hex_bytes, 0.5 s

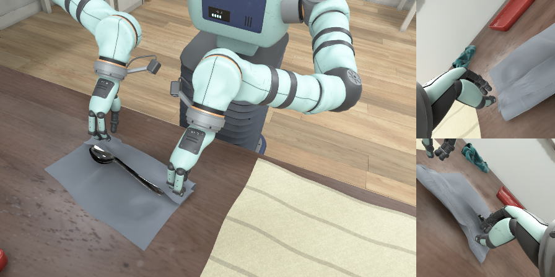R -166 475 486, 4 100 -6, -37 -4 -93, 14, tips 13 26 104, 18 53 105, 3 53 105. L -6 459 353, -1 100 1, 37 0 93, 12, tips 13 -27 105, 18 -52 106, 4 -52 105. Base. Camera 519, 7 70 71, 100 -9 0

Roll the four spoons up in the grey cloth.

7817F377F861783800D1C8008008008008008008008008008297F28177FF7EB800D93800800800800800800800800800800800800
